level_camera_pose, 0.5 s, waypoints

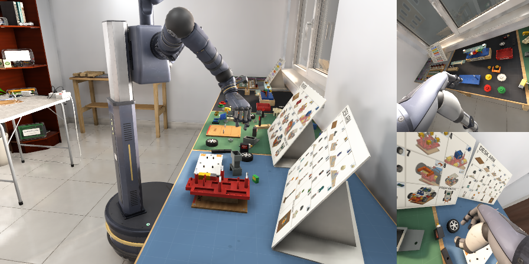R 175 339 1046, 0 100 -1, 55 -1 -83, 19, tips 15 23 124, 15 70 126, 7 44 74, -10 40 66, -21 39 60. L 47 120 1923, 0 100 0, -87 0 -50, 96, tips 15 12 123, 21 -106 124, 4 -106 125, -13 -107 122, -28 -104 102. Base. Camera 1216, 0 33 94, 100 0 0
R544585511500600499555499417019t500500500i500500500m500500500r500500500l500500500 L512530731500600500413500450096t500500500i500500500m500500500r500500500l500500500 B500500500

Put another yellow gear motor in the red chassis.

R560585557500600500587500451019i500499500m500499499r500501499
